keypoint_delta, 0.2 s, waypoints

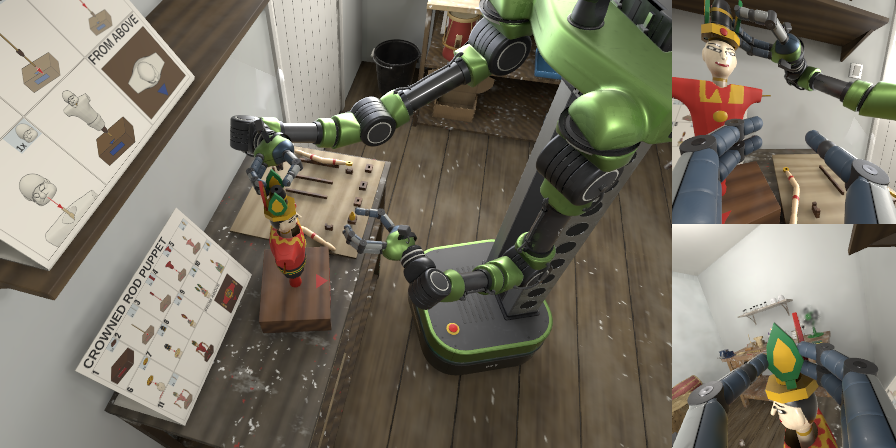R -151 701 638, 12 -15 -98, -97 18 -15, 30, tips 0 -24 146, 12 22 146, -12 23 146. L 15 880 670, -88 -20 44, 45 -1 89, 46, tips 0 32 146, 12 -31 147, -12 -31 146. Base. Camera 1877, -3 80 60, 100 4 0

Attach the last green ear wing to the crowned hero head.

R499502500488501498517495502t500513496i500489497m500491498 L500500500502500504498500496t500500499i500500500m500500500 B500500500
